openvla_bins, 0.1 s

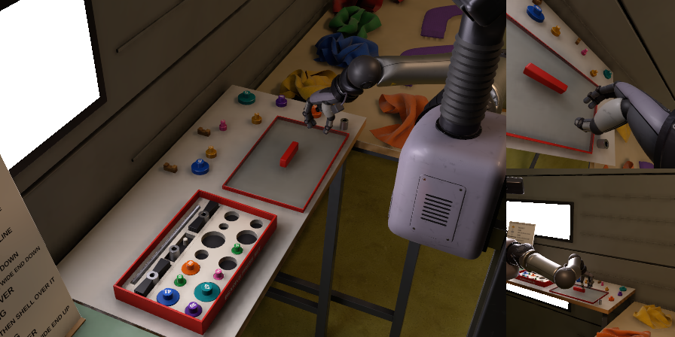R 153 -99 1512, -1 79 61, -73 -42 54, 28, tips 13 19 104, 20 60 105, 5 59 105, -9 34 55. Base. Camera 914, 0 -79 -61

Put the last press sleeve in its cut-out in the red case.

140 120 140 128 131 130 90 128 128 128 128 128 128 128 128 128 128 128 128 128 128 128
